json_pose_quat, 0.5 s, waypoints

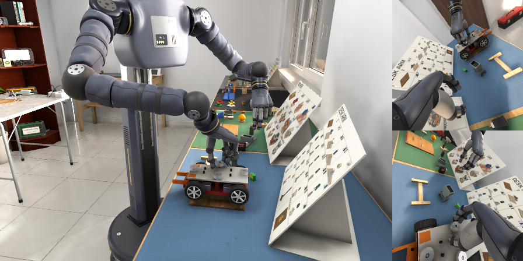R 519 -123 857, 0 -1 -100, 10 100 -1, 37, tips 15 21 124, 24 72 125, 7 73 125, -10 40 66, -21 39 59. L 449 169 895, 0 0 -100, -67 74 0, 37, tips 14 -20 125, 23 -73 125, 7 -73 125, -10 -40 66, -21 -39 59. Base. Camera 996 -687 1216, -68 66 -33, 70 72 0
{"right": {"position": [0.519, -0.123, 0.857], "rotation": [0.003, 0.049, 0.999, -0.004], "gripper": 0.037, "thumb": [0.015, 0.021, 0.124], "index": [0.024, 0.072, 0.125], "middle": [0.007, 0.073, 0.125], "ring": [-0.010, 0.040, 0.066], "little": [-0.021, 0.039, 0.059]}, "left": {"position": [0.449, 0.169, 0.895], "rotation": [0.002, -0.357, 0.934, 0.000], "gripper": 0.037, "thumb": [0.014, -0.020, 0.125], "index": [0.023, -0.073, 0.125], "middle": [0.007, -0.073, 0.125], "ring": [-0.010, -0.040, 0.066], "little": [-0.021, -0.039, 0.059]}, "base": [0.000, 0.000, 0.000]}

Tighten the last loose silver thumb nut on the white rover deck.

{"right": {"position": [0.520, -0.120, 0.858], "rotation": [0.001, -0.452, 0.892, 0.000], "thumb": [0.016, 0.020, 0.124], "middle": [0.007, 0.072, 0.125]}, "left": {"rotation": [0.001, -0.357, 0.934, 0.000], "thumb": [0.015, -0.020, 0.125], "little": [-0.021, -0.039, 0.060]}}
